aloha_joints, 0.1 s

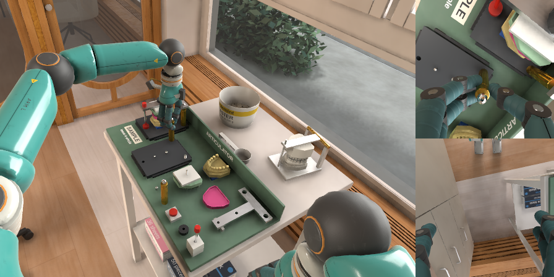R joints 123 52 -73 100 112 -96 -12, 436 -55 1081, 0 0 -100, 0 100 0, 126, tips 0 -75 146, 12 74 147, -12 74 147. L joints 91 94 -77 68 -76 87 34, 483 585 959, 0 0 -100, 77 63 0, 7, tips 0 13 145, 12 -12 146, -12 -12 146. Torso joints 438. Camera 238 -143 1553, 35 68 -65, 91 -40 7
[1.583, 1.645, -1.345, 1.182, -1.319, 1.512, 0.592, 0.06, 0.000, 0.013, 0.145, 0.012, -0.012, 0.146, -0.012, -0.012, 0.146, 2.148, 0.899, -1.270, 1.752, 1.953, -1.683, -0.209, 1.00, 0.000, -0.075, 0.146, 0.012, 0.074, 0.147, -0.012, 0.074, 0.147, 0.438]

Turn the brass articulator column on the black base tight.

[1.559, 1.633, -1.319, 1.179, -1.330, 1.515, 0.084, 0.00, 0.000, 0.001, 0.140, 0.012, -0.003, 0.142, -0.012, -0.004, 0.143, 2.142, 0.897, -1.273, 1.750, 1.950, -1.679, -0.213, 1.00, 0.000, -0.075, 0.146, 0.012, 0.074, 0.147, -0.012, 0.074, 0.147, 0.439]
